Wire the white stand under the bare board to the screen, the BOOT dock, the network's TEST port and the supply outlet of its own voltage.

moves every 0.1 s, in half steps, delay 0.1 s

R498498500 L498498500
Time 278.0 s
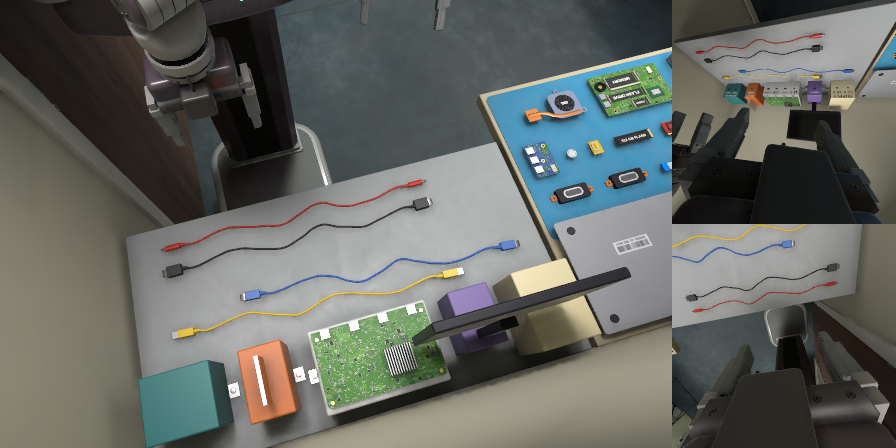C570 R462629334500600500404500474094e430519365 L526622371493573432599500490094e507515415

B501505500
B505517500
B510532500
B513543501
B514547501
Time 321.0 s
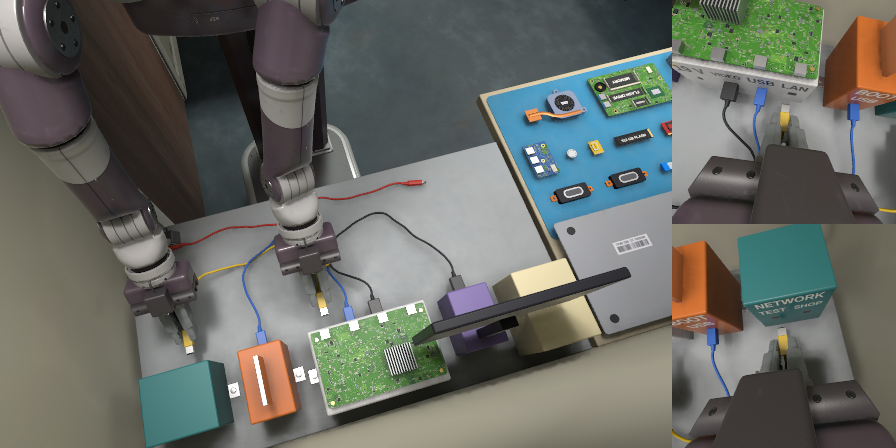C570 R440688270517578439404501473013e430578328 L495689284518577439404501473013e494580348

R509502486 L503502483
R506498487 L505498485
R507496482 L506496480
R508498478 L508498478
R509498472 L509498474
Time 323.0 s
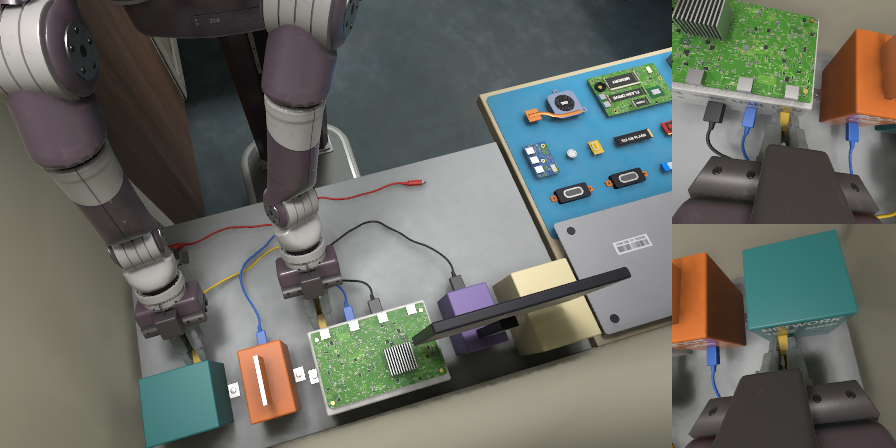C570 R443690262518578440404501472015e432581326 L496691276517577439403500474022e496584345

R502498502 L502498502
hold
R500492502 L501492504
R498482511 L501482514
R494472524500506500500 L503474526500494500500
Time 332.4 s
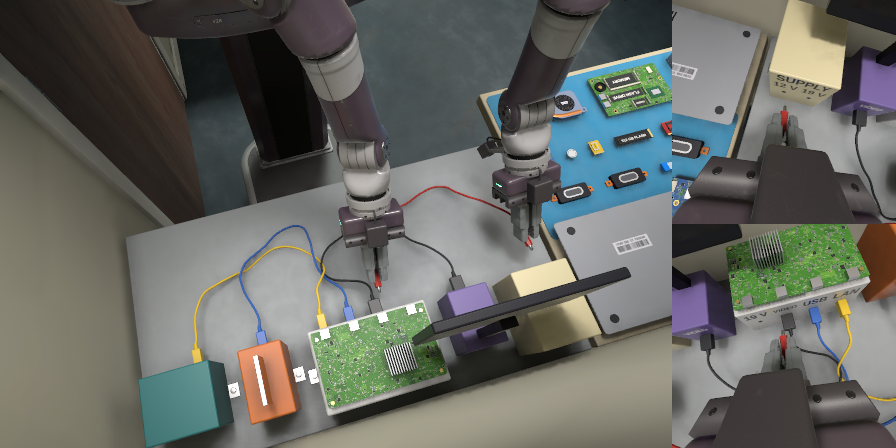C570 R519683295512577437402500481010e486578350 L586684313522577440406500466010e561573363

hold
hold
hold
R507502503500496500500 L489502496500504498500
R518506500500492500500 L480506490498508498500
R530514496500490498500 L472514481498512500500
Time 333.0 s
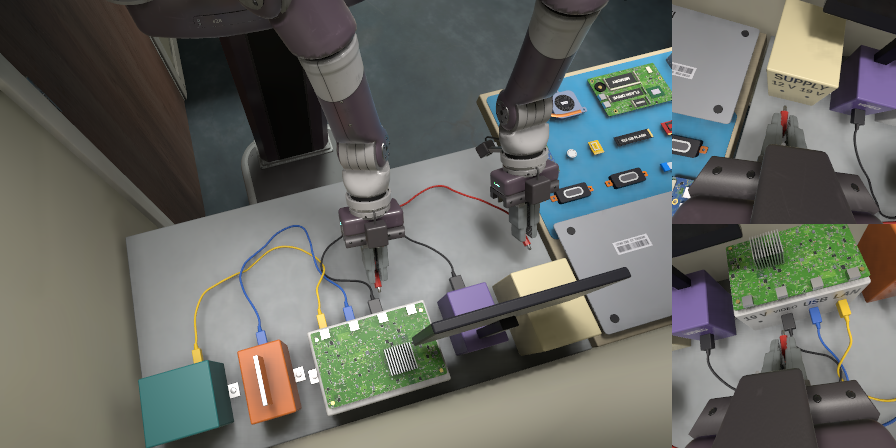C570 R520683295513577437402499480010e486578350 L585685313521577440406500467010e561573362

R537520493500488498500 L468520474498514500500
R533520490 L477522474500510500500
R522516486500496500500 L485518476500506500500
R511510486 L494508481
R506504487 L499502484
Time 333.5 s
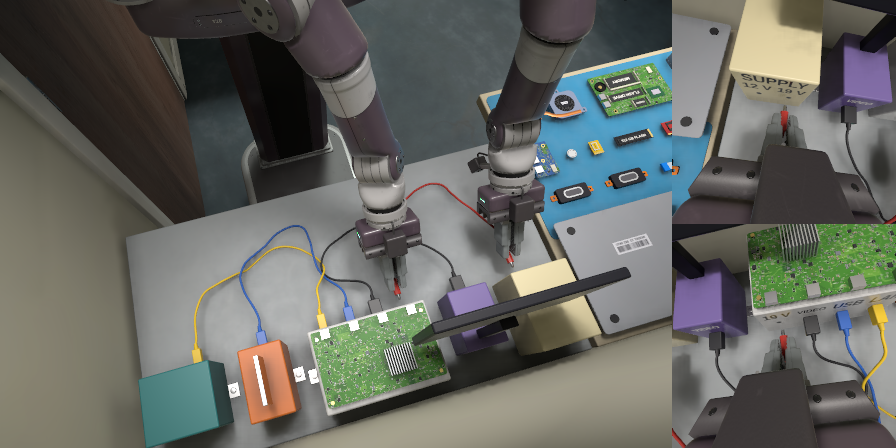C570 R528688292517576438404499473010e489585349 L579690306515576437403500476010e558579359

R501500485 L501498485
R502496481 L502496481
R504498477 L504498477
R506496470500500498500 L505498473
R508496466 L508496466
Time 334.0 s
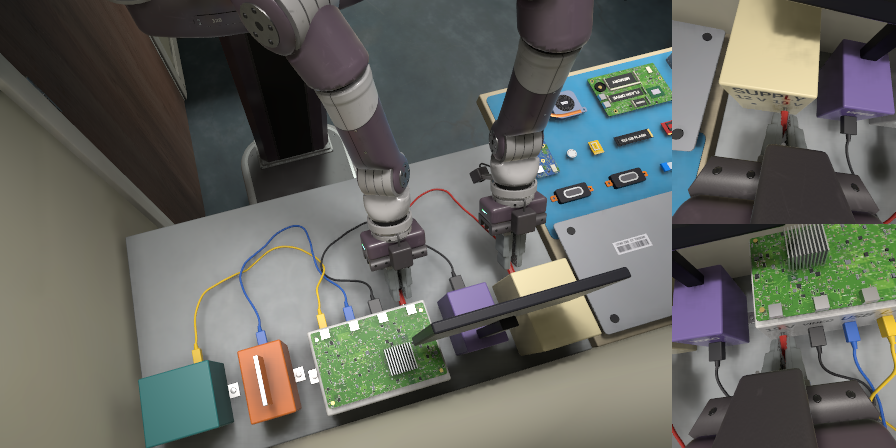C570 R530689288518577439404499472010e489588346 L580691302515577438403500476010e558581357

R508496466 L509494462
R508496466 L508494466
R508496468 L508494468
R504496479 L504496479
R502496489 L502496491
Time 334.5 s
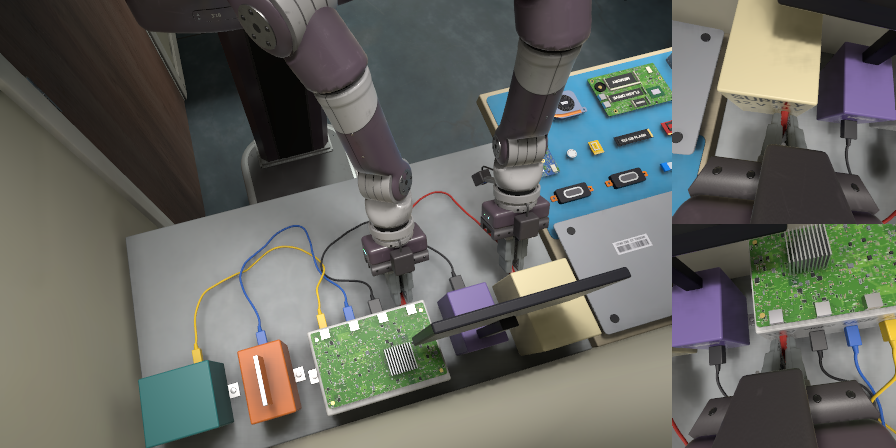C570 R530689287518579441404500472010e489588344 L580691301515578440403500476010e557581356

R500496498 L500496498
R496496503 L496496503
R496496503 L496496503
hold
hold
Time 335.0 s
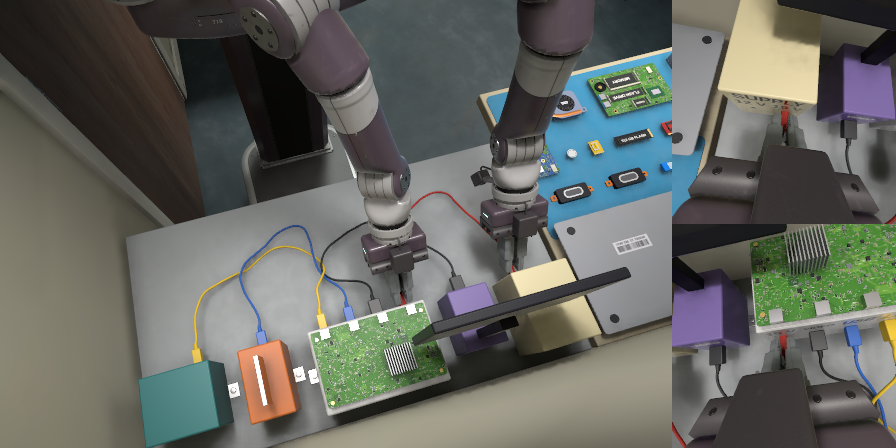C570 R530689287518577439404500472010e489587346 L580691301515577438403500476010e558580356

R496498503498500500511 L496496503500500498511
hold
hold
L498498502
hold
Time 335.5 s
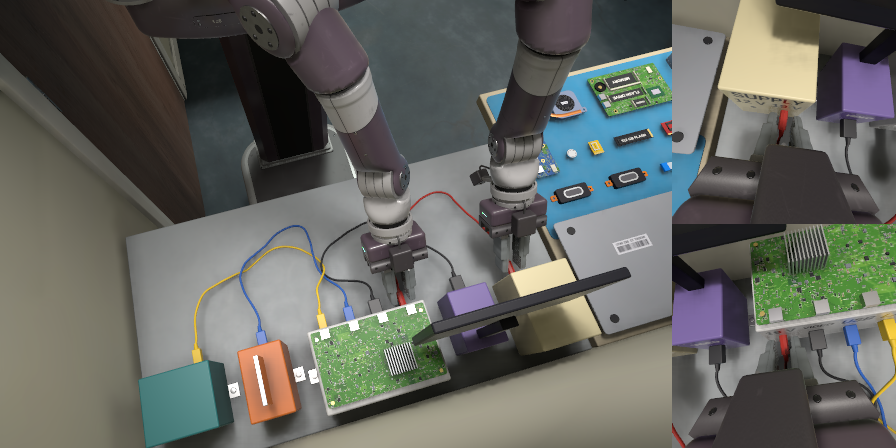C570 R530689287518576438404500472021e489588346 L580691301516576437403501476021e557580357

R498498500
R496492503 L496494503
R494486509 L496486509
R490472520 L494472522
R482456534 L493456538
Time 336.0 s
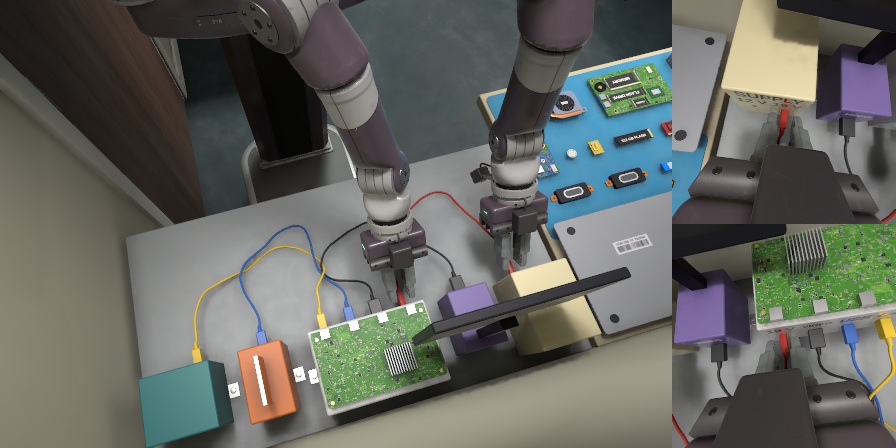C570 R530687288518576438404500472021e489586347 L580689302516576437403501476021e557579357

R475444548 L496444554
R464438558 L498438565
R459440563 L500438571
R461442561 L500442571
R465452550 L499452559
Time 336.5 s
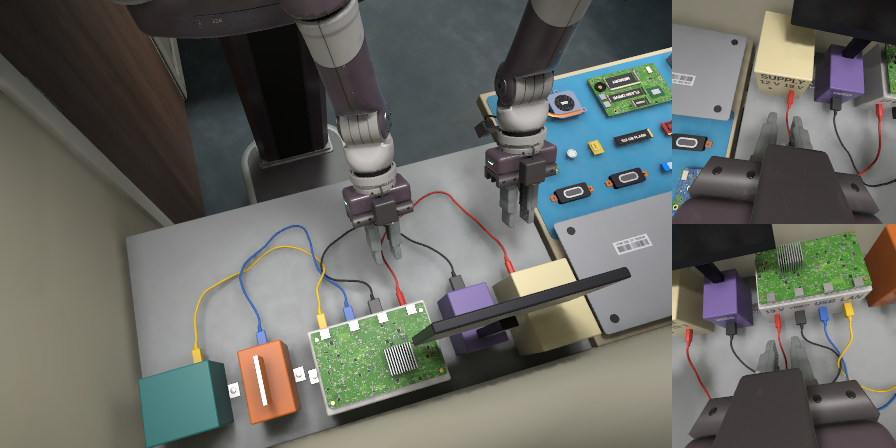C570 R522673302519576438404500472021e485569354 L579674318516576437403501476021e559563366

R474464536 L498466543
R485482519 L498480523
R493492507
hold
hold
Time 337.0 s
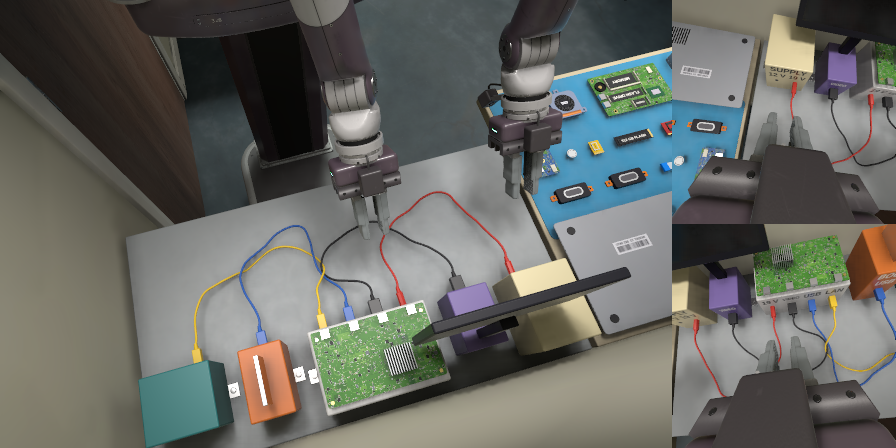C570 R517666309518576438404500472021e482559359 L580668326516576437403501476021e560555372

hold
hold
hold
hold
hold
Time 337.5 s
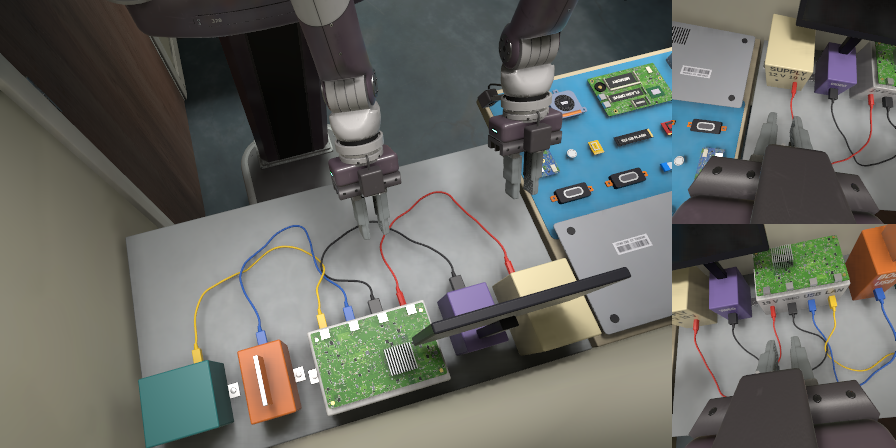C570 R517666309518576438404500472021e482559360 L580668326516576437403501476021e560555372

hold
hold
hold
hold
hold
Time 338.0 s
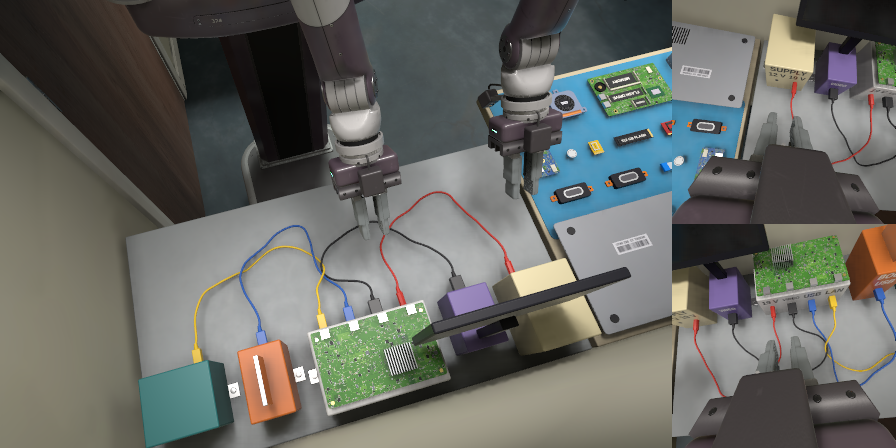C570 R517666309518576438404500472021e482559359 L580668326516576437403501476021e560555372

done
